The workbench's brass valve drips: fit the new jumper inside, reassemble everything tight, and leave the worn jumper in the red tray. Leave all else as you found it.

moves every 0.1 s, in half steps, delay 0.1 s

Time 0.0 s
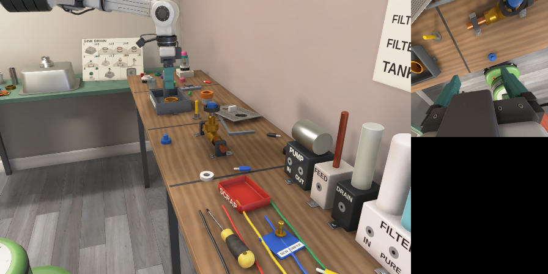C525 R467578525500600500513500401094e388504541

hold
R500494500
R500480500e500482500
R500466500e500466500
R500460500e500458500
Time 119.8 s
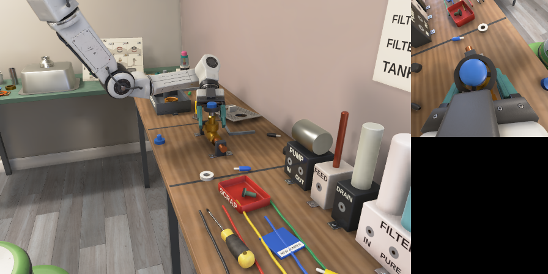C525 R504609502505571429400500493068e427569507

R499496508
R499488520
R499476538
R498462559e504470548
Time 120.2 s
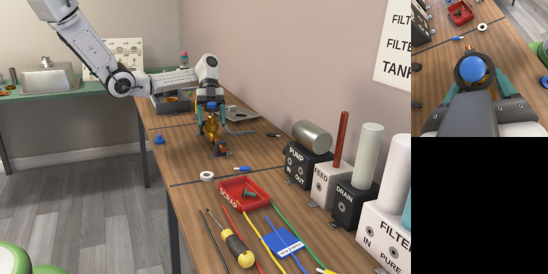C525 R504608504505571429400500493069e427568508

R495444571e499456571
R494426577e496444579
R495420571e498440575
R496424563e499442567
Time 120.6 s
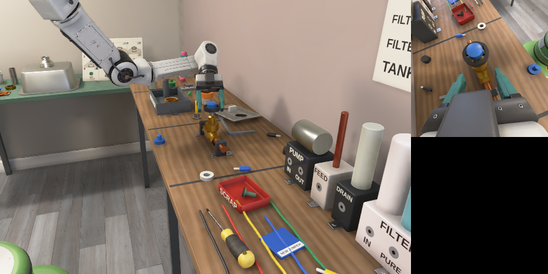C525 R503597518505571429400500493069e428560521

R496438549e497450553
R499456534e497462539
R498476518e497476523
R499490508
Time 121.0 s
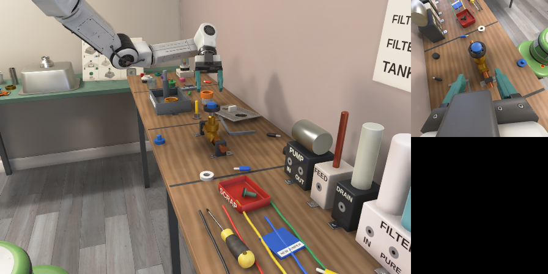C525 R503585528505571429400500493069e427549532

hold
hold
R500500498
hold
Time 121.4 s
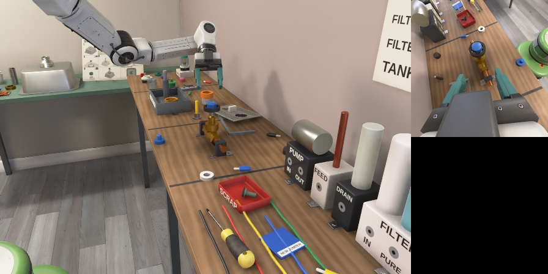C525 R503583530505571429400500493069e427548533

hold
hold
hold
hold
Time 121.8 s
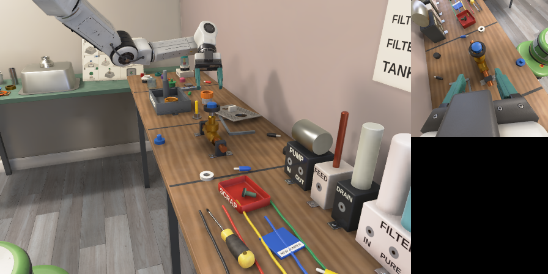C525 R503583530505571429400500493069e427548533

hold
hold
hold
hold
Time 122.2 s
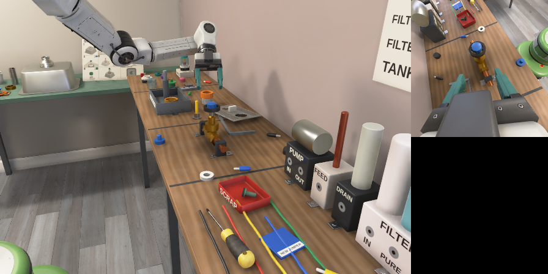C525 R503583530505571429400500493069e427548533

done
